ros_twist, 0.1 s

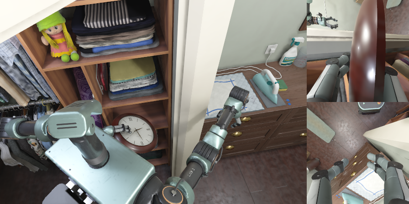R 657 -236 1162, 0 0 -100, 0 100 0, 44, tips 0 -31 145, 12 30 147, -12 30 147. L 324 194 1126, 73 -57 -37, -30 22 -93, 9, tips 0 20 146, 12 -7 146, -12 -6 146. Camera -30 -309 2131, 47 40 -79, 59 -81 -6

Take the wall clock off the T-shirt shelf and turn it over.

right_twist: {linear: {x: 0.000, y: 0.000, z: 0.000}, angular: {x: 0.00, y: 0.00, z: 0.00}}
right_gripper: {position: 0.045}
right_thumb: {thumb_x: 0.000, thumb_y: 0.000, thumb_z: 0.000}
right_index: {index_x: 0.000, index_y: 0.000, index_z: 0.000}
right_middle: {middle_x: 0.000, middle_y: 0.000, middle_z: 0.000}
left_twist: {linear: {x: -0.004, y: 0.071, z: -0.084}, angular: {x: 0.06, y: 0.17, z: 0.40}}
left_gripper: {position: 0.000}
left_thumb: {thumb_x: 0.000, thumb_y: 0.000, thumb_z: 0.000}
left_index: {index_x: 0.000, index_y: 0.000, index_z: 0.000}
left_middle: {middle_x: 0.000, middle_y: 0.000, middle_z: 0.000}
